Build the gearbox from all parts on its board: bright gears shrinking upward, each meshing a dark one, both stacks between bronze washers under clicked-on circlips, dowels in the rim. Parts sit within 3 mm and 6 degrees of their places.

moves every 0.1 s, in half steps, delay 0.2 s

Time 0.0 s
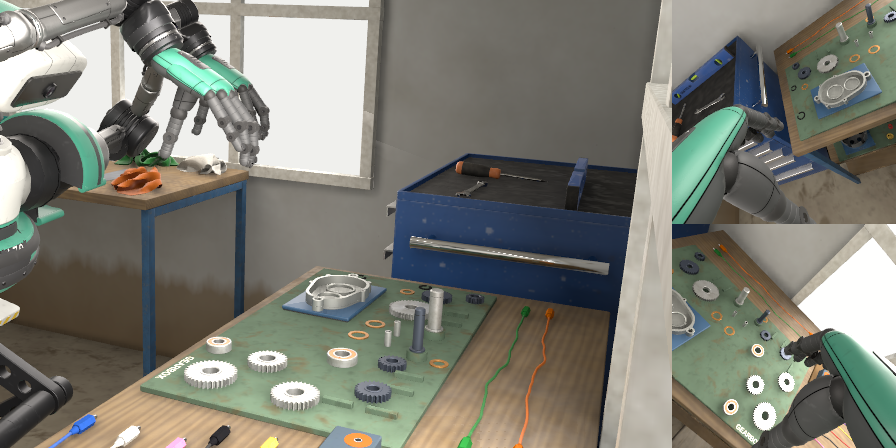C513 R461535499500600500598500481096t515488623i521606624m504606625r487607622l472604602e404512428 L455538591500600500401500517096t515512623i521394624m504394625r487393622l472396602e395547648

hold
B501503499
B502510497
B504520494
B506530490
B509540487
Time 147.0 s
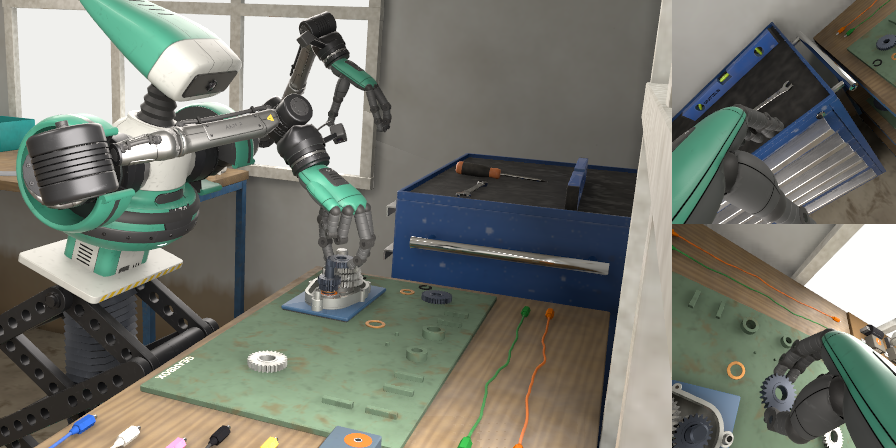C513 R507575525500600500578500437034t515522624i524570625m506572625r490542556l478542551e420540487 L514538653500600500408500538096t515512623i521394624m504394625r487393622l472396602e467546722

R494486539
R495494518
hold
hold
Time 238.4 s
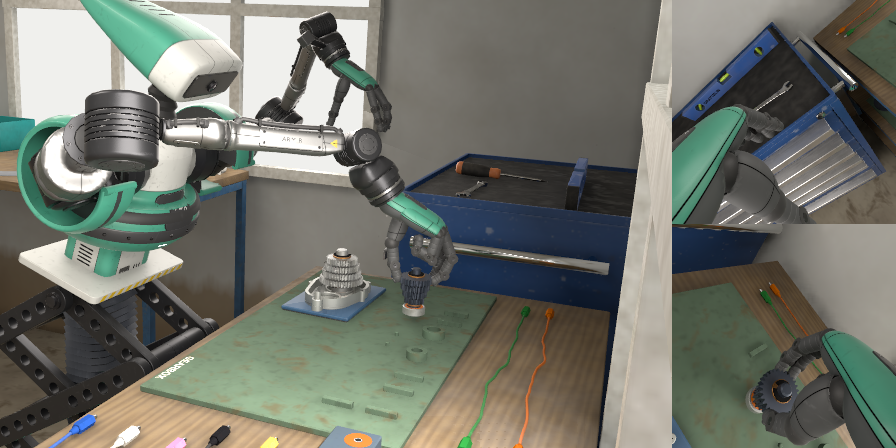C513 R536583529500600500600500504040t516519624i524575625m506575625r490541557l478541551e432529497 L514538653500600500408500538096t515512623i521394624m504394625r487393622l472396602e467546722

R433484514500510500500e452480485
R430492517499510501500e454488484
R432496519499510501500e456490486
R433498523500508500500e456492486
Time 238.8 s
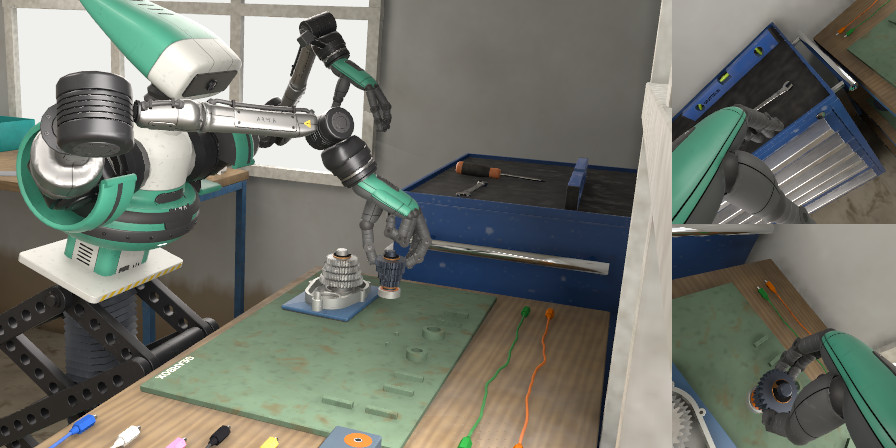C513 R525577531500600500600500496040t516519624i524575625m506575625r490542556l478542551e424525494 L514538653500600499408500538096t515512623i521394624m504394625r487393622l472396602e467546722

R433502523500508500500e461496488
R440502522499508501500e466494491
R447502520500506503500
R459502518501504501500
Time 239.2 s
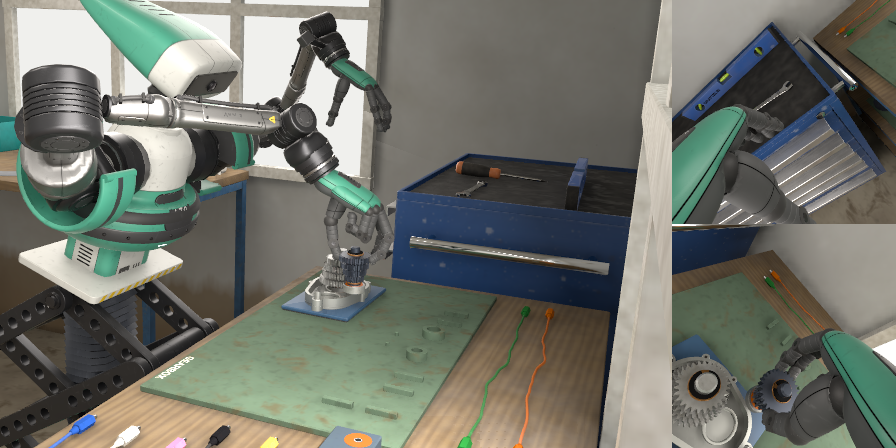C513 R511578535501600500599499490040t516519624i524575625m506575625r490542556l478542551e415523491 L514538653500600499408500538096t515512623i521394624m504394625r487393622l472396602e467546722

R470500512
R484498507500502500500e496508496
hold
hold
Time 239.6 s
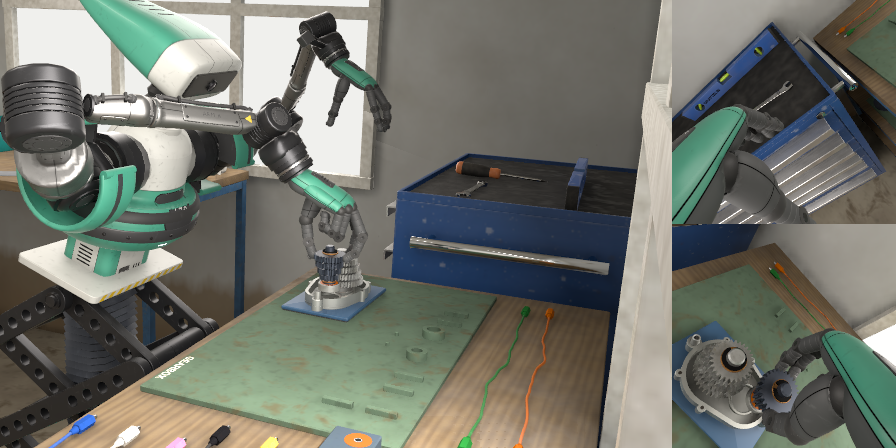C513 R503579539501600500599499486040t516519624i524575625m506575625r490542556l478542551e410523490 L514538653500600499408500538096t515512623i521394624m504394625r487393622l472396602e467546722

hold
hold
hold
hold
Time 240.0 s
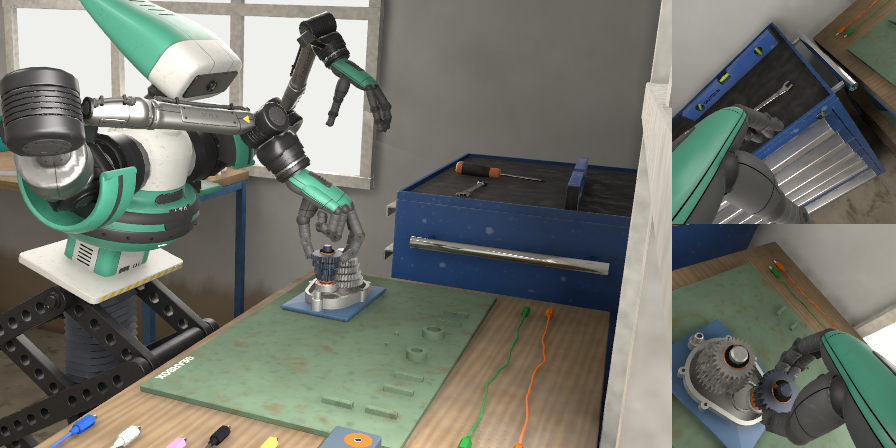C513 R502579539500600500599500485040t516519624i524575625m506575625r490542556l478542551e410524489 L514538653500600499408500538096t515512623i521394624m504394625r487393622l472396602e467546722

R500500506496500501500
R501504510493500504500
R503508511490500504500
R504508510490500504500
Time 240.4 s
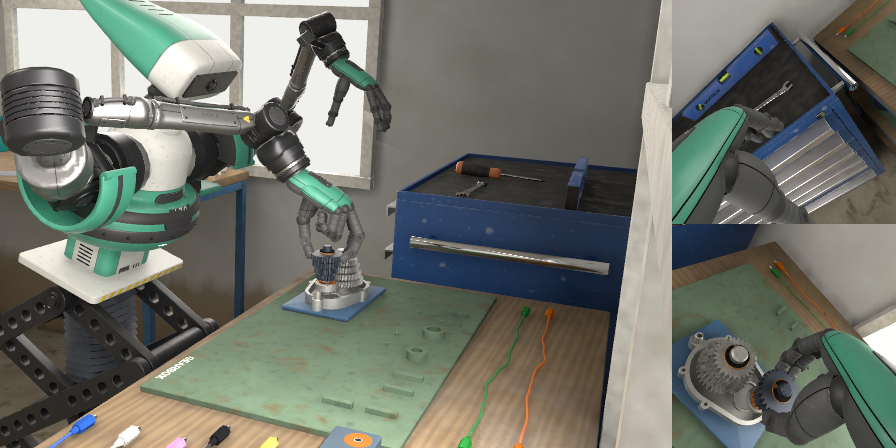C513 R502579539500600499599500486040t516519624i524575625m506575625r490542556l478542551e411524490 L514538653500600500408500538096t515512623i521394624m504394625r487393622l472396602e467546722

R503506509493500504500
R501504507494500503500
R500504506t501531490r500501500
R501502504
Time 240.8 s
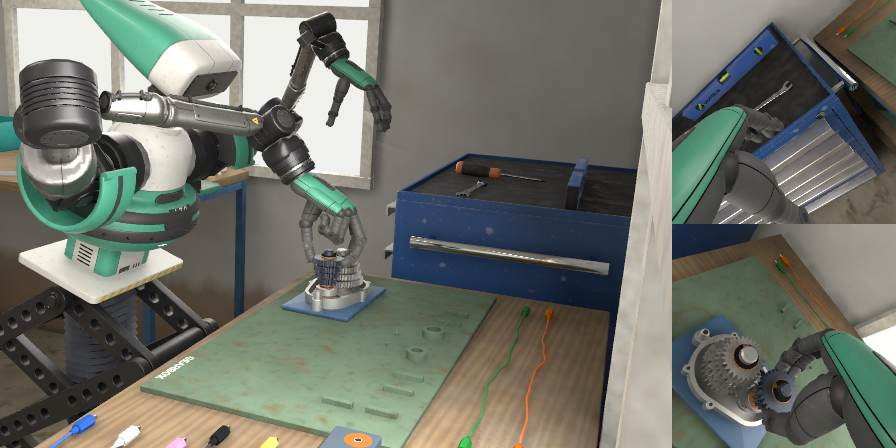C513 R503581541497600493599502485040t516519624i524575625m506575625r490542556l478542551e415522492 L514538653500600500408500538096t515512623i521394624m504394625r487393622l472396602e467546722

R501500504
R500496503501500499500
R500496503
R499496501504500499500
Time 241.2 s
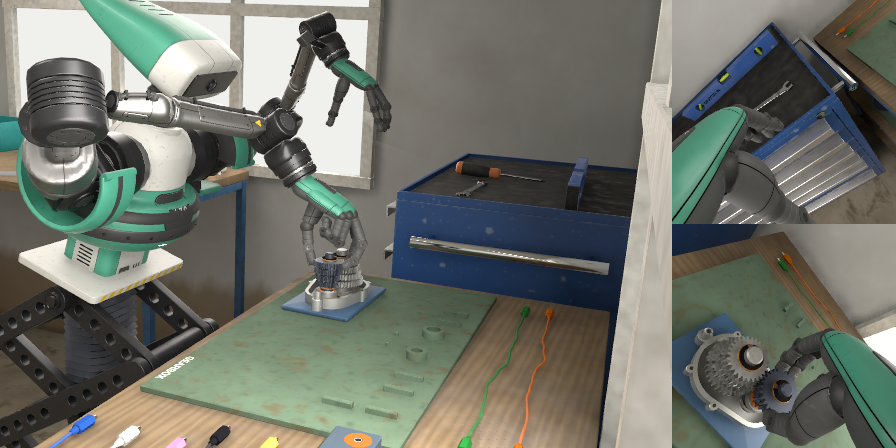C513 R503583542496600492599503485040t515519624i524575625m506575625r490543556l478542551e417521493 L514538653500600500408500538096t515512623i521394624m504394625r487393622l472396602e467546722

R500496500504500499500
R500496500504500499500
hold
R499498501503500497500
